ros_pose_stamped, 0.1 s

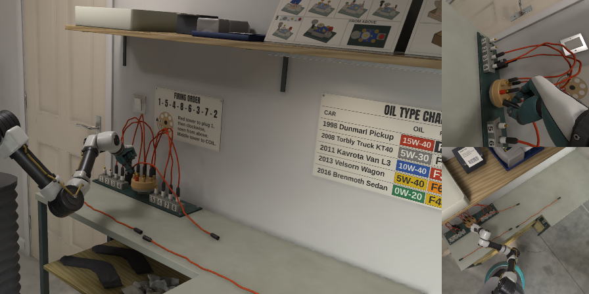R 542 -377 958, 39 -35 -85, 85 49 19, 4, tips 17 33 124, 16 58 126, 7 45 63, -10 43 56, -22 41 51. Base. Camera -1206 -1438 1595, 91 34 -25, 36 -93 6
pose: {position: {x: 0.5424, y: -0.3771, z: 0.9583}, orientation: {x: 0.503, y: 0.821, z: -0.048, w: 0.265}}
gripper: {position: 0.0036}
thumb: {thumb_x: 0.0171, thumb_y: 0.0328, thumb_z: 0.1244}
index: {index_x: 0.0159, index_y: 0.0575, index_z: 0.1258}
middle: {middle_x: 0.0066, middle_y: 0.0452, middle_z: 0.0626}
ring: {ring_x: -0.0101, ring_y: 0.0430, ring_z: 0.0561}
little: {little_x: -0.0218, little_y: 0.0413, little_z: 0.0512}
base: {forward: 0.0000, left: 0.0000, turn_left: 0.000}

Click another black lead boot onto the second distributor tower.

pose: {position: {x: 0.5506, y: -0.3479, z: 0.9615}, orientation: {x: 0.450, y: 0.828, z: -0.089, w: 0.324}}
gripper: {position: 0.0000}
thumb: {thumb_x: 0.0181, thumb_y: 0.0501, thumb_z: 0.1185}
index: {index_x: 0.0190, index_y: 0.0399, index_z: 0.1190}
middle: {middle_x: 0.0066, middle_y: 0.0452, middle_z: 0.0624}
ring: {ring_x: -0.0103, ring_y: 0.0429, ring_z: 0.0562}
little: {little_x: -0.0210, little_y: 0.0404, little_z: 0.0520}
base: {forward: 0.0000, left: 0.0001, turn_left: 0.000}
